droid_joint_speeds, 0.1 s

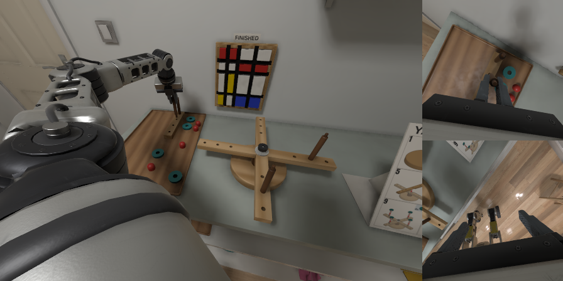R joints 115 50 -92 117 -68 97 -112, 363 -178 269, 0 0 -100, 0 -100 0, 110. L joints 76 86 -77 65 78 -72 -145, 397 695 139, 21 28 -94, 81 -59 0, 15. Torso joints 394. Base. Head 49 41. Camera 95 64 474, 49 57 -66, 76 -65 0

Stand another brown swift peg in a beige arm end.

[0.00, 0.00, 0.00, 0.00, 0.00, 0.00, 0.00, 0.00, 0.14, -0.01, 0.15, 0.35, -0.14, -0.32, 0.21, 1.00, 0.000, 0.000, 0.000, 0.00, 0.00, 0.00]
